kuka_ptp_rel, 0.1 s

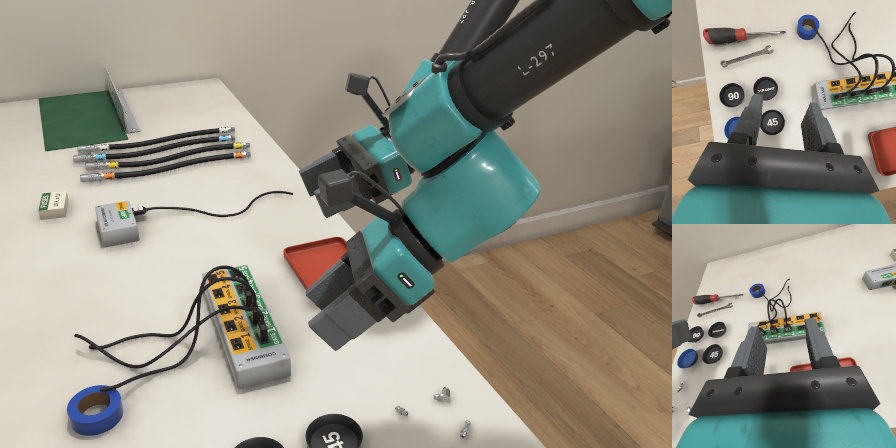R joints 0 44 107 153 35 -6, 719 -73 176, 84 40 -35, 43 -90 0, 50. L joints -14 42 101 76 -37 103, 687 144 154, 72 21 -66, 17 -98 -13, 50. Camera 637 653 551, 7 -86 -50, -100 -9 1

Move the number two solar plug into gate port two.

END
